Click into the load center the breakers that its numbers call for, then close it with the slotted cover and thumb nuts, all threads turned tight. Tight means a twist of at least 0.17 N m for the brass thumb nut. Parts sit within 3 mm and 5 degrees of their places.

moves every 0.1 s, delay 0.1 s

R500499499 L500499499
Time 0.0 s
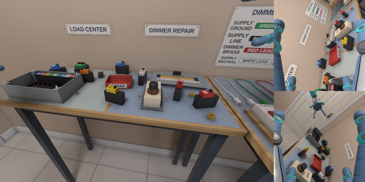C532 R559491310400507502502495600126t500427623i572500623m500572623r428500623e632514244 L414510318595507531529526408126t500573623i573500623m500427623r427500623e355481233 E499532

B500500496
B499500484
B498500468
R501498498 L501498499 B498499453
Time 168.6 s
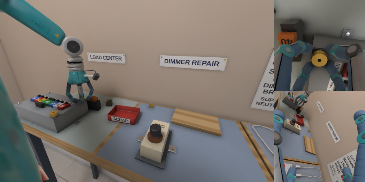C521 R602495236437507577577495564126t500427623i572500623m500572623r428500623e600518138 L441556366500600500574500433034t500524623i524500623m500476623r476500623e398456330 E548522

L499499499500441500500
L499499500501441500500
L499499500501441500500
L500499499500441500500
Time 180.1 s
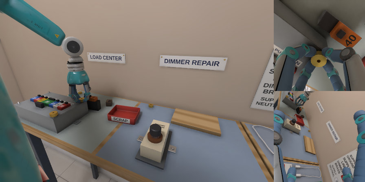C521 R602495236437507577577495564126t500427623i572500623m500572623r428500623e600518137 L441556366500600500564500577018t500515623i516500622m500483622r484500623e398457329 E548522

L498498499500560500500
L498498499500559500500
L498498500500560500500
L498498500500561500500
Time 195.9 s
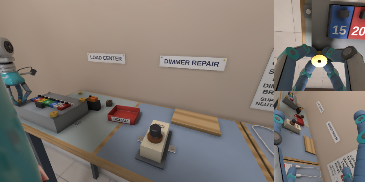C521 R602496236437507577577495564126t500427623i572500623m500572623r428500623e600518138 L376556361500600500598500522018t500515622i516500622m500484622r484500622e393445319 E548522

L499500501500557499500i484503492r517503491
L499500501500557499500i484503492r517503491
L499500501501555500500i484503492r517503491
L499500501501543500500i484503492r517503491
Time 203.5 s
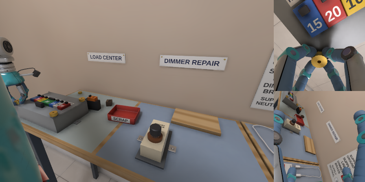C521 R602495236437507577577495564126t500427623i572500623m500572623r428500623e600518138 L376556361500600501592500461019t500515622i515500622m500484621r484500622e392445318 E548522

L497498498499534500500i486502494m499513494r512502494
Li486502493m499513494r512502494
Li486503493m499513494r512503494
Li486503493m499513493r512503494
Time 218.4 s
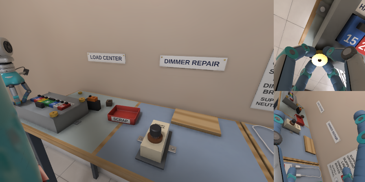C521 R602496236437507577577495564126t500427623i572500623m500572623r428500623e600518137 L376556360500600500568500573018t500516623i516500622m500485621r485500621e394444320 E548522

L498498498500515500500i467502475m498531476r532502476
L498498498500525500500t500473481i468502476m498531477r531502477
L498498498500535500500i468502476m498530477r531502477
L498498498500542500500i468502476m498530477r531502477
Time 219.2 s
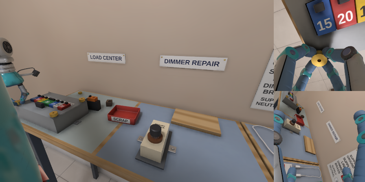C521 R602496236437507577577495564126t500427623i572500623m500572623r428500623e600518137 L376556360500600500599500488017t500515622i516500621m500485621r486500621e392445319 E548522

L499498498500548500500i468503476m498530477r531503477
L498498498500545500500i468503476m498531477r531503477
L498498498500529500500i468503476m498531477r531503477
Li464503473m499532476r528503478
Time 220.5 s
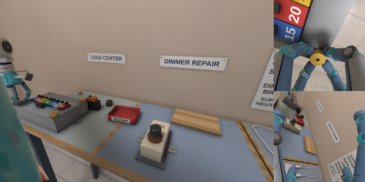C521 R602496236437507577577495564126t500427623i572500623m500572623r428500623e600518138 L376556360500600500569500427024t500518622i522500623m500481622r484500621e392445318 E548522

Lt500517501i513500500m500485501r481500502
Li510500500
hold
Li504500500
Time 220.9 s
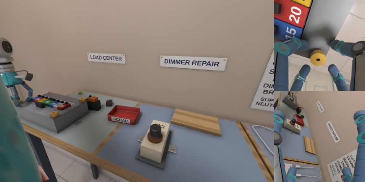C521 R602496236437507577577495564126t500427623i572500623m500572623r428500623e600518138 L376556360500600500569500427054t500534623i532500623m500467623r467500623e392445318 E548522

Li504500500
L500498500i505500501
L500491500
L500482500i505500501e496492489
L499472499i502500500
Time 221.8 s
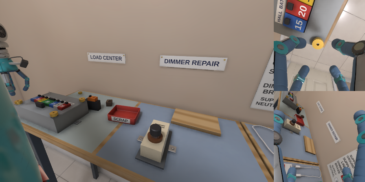C521 R602495236437507577577495564126t500427623i572500623m500572623r428500623e600518138 L376541360500600500569500427055t500534623i535500623m500466623r466500623e390437309 E548522

hold
hold
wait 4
L501499500
hold
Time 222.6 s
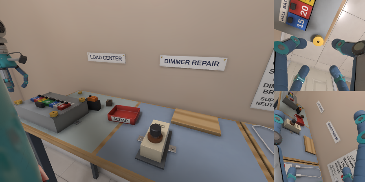C521 R602495236437507577577495564126t500427623i572500623m500572623r428500623e600518138 L376539360500600500569500427055t500534623i535500623m500466623r466500623e390437309 E548522

hold
hold
B503500495
B511500483
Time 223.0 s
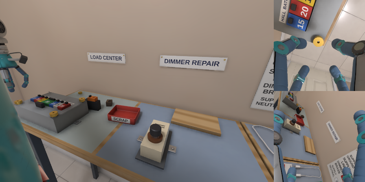C521 R602495236437507577577495564126t500427623i572500623m500572623r428500623e600518138 L376540360500600500569500427055t500534623i535500623m500466623r466500623e391437309 E548522

B519499468
L504499503 B521500463
R502500500 B515501472
hold
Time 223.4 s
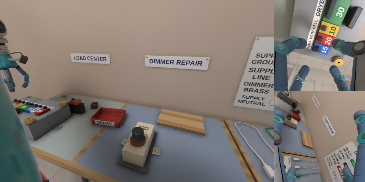C522 R602496236437507577577496564126t500427623i572500623m500572623r428500623e599518137 L376540360500600499569500427055t500534623i535500623m500466623r466500623e389436308 E548522

R495497497 L494499496
L496498496
R501499501
hold
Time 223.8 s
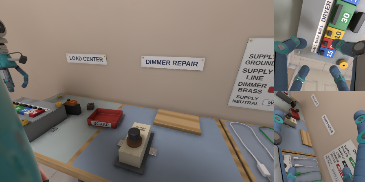C521 R602495236437507577577495564126t500427623i572500623m500572623r428500623e600518138 L376540360500600500569500427055t500534623i535500623m500466623r466500623e390437309 E548522

hold
hold
hold
hold
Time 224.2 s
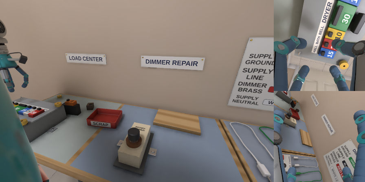C521 R602495236437507577577495564126t500427623i572500623m500572623r428500623e600518138 L376540360500600500569500427055t500534623i535500623m500466623r466500623e390437309 E548522

hold
B500500500 E505500
E521498
E537497
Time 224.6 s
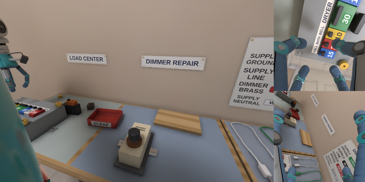C521 R602495234439507579578495562126t500427623i572500623m500572623r428500623e598518135 L379540363500600500567500426055t500534623i535500623m500466623r466500623e392437312 E550522

E542496
hold
hold
hold
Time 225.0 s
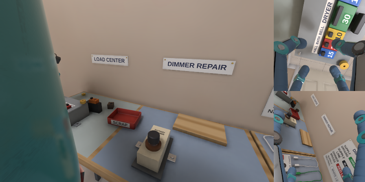C521 R602496219450507586586495550126t500427623i572500623m500572623r428500623e584518122 L400540379500600500556500417055t500534623i535500623m500466623r466500623e406437326 E558521

hold
hold
hold
hold
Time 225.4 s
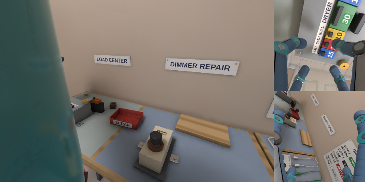C521 R602496219451507587587495550126t500427623i572500623m500572623r428500623e583518122 L401540380500600500555500417055t500534623i535500623m500466623r466500623e406437327 E558521

L502501505501492500500t500495500i494500500m500505500r505500500
L504504511501482500500
L507508519502470500500t500495500m500505500
L510511526503460500500t500497499i495500499m500505499r505500499
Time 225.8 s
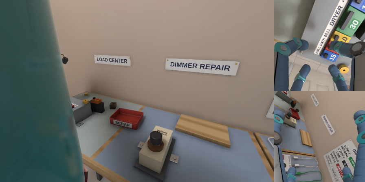C521 R602496219451507587587495550126t500427623i572500623m500572623r428500623e583518122 L403542384500600502575501434046t500530623i530500623m500470623r470500623e408439330 E558521

L512512530503452500500t500490497i485500495m500515495r514500496
L513513532504448499500t500497499i495500499m500504499r504500499
L513514533505447498500t500502501i503500501m500497501r498500501
L513514533505447498500
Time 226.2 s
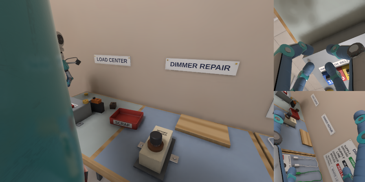C521 R602496219451507587587495550126t500427623i572500623m500572623r428500623e583518122 L408548398499600507600501503035t500525622i523500622m500477622r476500622e412448339 E558521

L513514533504447497500
L513514533505447496500
L513513533505446495500
L513513533505447495500
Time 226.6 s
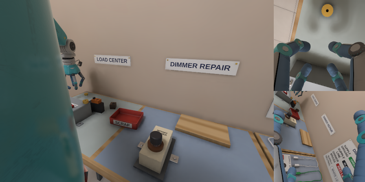C521 R602496219451507587587495550126t500427623i572500623m500572623r428500623e583518122 L414554413498599512568493573043t500528623i528500623m500472623r472500623e417461346 E558521

L512512531505451495500
L511511527505457495500
L508508520504467496500
L504504512502479497500
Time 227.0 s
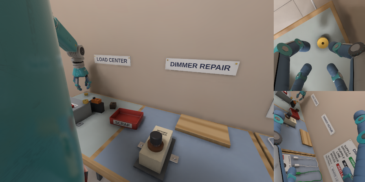C521 R602496219451507587587495550126t500427623i572500623m500572623r428500623e583518122 L419560425496599516510484598043t500528623i528500623m500472623r472500623e423474351 E558521

L501501505501490499500
L500500502501497500500
L500499500
hold
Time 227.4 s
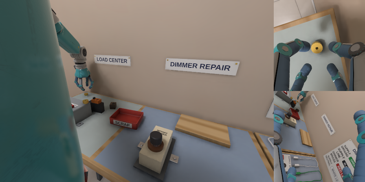C521 R602496219451507587587495550126t500427623i572500623m500572623r428500623e583518122 L420560427496598517501483599043t500528623i528500623m500472623r472500623e425476352 E558521

hold
hold
hold
L499505500
L498513500
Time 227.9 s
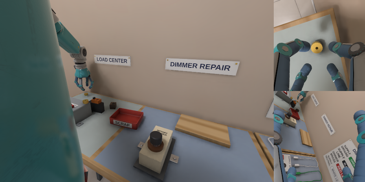C521 R602496219451507587587495550126t500427623i572500623m500572623r428500623e583518122 L419561427496598517501483599043t500528623i528500623m500472623r472500623e425477352 E558521

L498519500
L498520500
L499517499
L499513499
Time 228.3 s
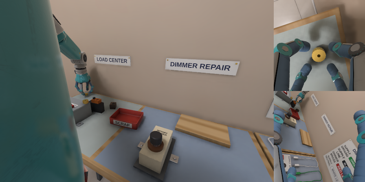C521 R602496219451507587587495550126t500427623i572500623m500572623r428500623e583518122 L419570427496598517501483599043t500528623i528500623m500472623r472500623e427485353 E558521

L499507500
hold
Lm500499501
hold
Lt500496500i496500500m500502501r503500500
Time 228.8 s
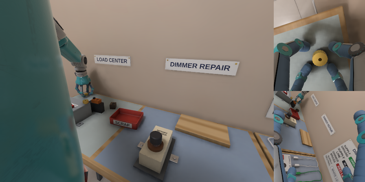C520 R602496219451507587587495550126t500427623i572500623m500572623r428500623e583518122 L419571427496598517501483599042t500528623i528500623m500473622r472500623e428487353 E558521

Lt500488500i488500500m500510501r511500500
Li488500500r511500500
Lt500496500i494500500m500506501r506500500
Lt500494497i491500496m500508497r509500496
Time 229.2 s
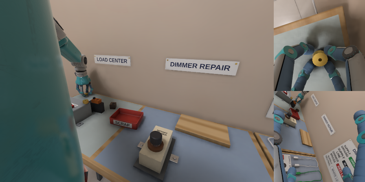C521 R602496219451507587587495550126t500427623i572500623m500572623r428500623e583518122 L419571427496598517501483599023t500518623i518500623m500481623r481500623e428487353 E558521

Lt500487493i481500490m500518491r519500490
Lt500480489i473500483m500526484r527500483
hold
L499498499500499499500
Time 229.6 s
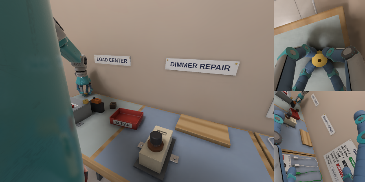C521 R602496219451507587587495550126t500427623i572500623m500572623r428500623e583518122 L419572427496598517501483599018t500515622i515500622m500484621r484500621e428487353 E558521

L498491497500494499500
L495484494500486498500e493476500
L491478488499473495500
L487478482499460493500
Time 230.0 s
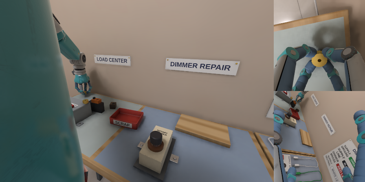C521 R602496219451507587587495550126t500427623i572500623m500572623r428500623e583518122 L417566424496599515478484596017t500515622i515500622m500484621r484500621e425478352 E558521

L483479478498452493500
L482481476498448493500
L483482476498445493500
L483484476497445494500
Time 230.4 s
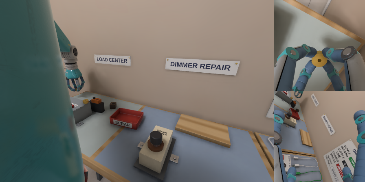C521 R602495219451507587587495550126t500427623i572500623m500572623r428500623e583518122 L409558414498599511416492554017t500515622i515500622m500484621r484500621e418465348 E558521

L482486477497446495500
L482486476497446496500
L482485476497445496500
L482485476497446497500
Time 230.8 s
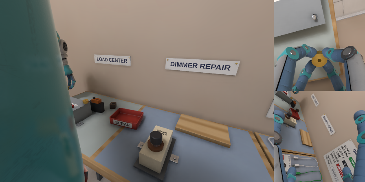C521 R602495219451507587587495550126t500427623i572500623m500572623r428500623e583518122 L402552403499600505403500475017t500515622i515500622m500484621r484500621e414456343 E558521

L484487478497449498500
L486489481497455498500
L489491486498466499500
L493493490498478500500
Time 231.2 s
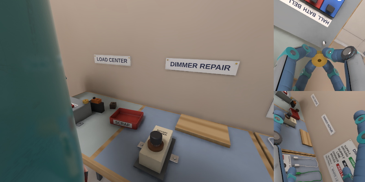C521 R602495219451507587587495550126t500427623i572500623m500572623r428500623e583518122 L396548395500600501439500421017t500515622i515500622m500484621r484500621e412450340 E558521

L497496495499489500500
hold
L499499500
hold
